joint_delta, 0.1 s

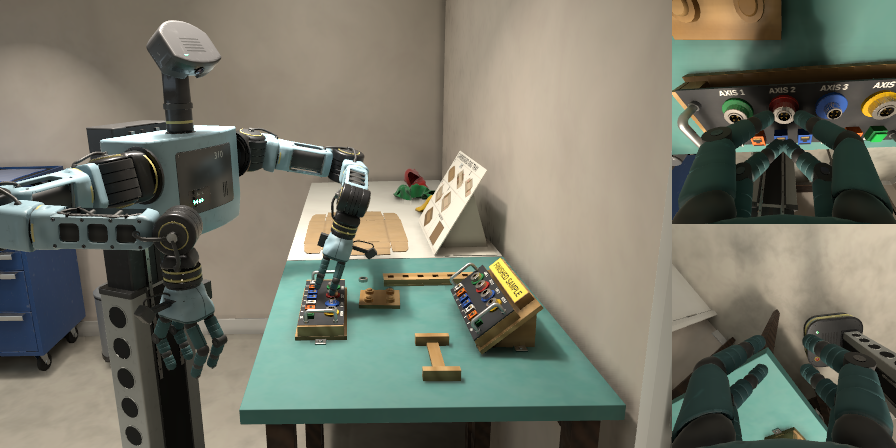R joints 102 93 -107 122 87 -86 -145, 364 -390 111, 0 0 -100, -99 11 0, 38, tips 18 -27 131, 19 27 131, -19 26 131, -19 -26 131. L joints 74 44 -88 111 -85 86 -4, 357 109 61, -30 -12 -95, 35 -94 1, 19, tips 19 17 130, 19 -18 130, -19 -7 132, -19 5 132. Torso joints 722. Base. Camera 951 -1045 561, -42 87 -26, 90 43 -3

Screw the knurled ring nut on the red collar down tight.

R500500500500501500500501i500501500m500500500r500500500 L531434466466484586205485t500495499i500507498m500510495r500489495 B500500500
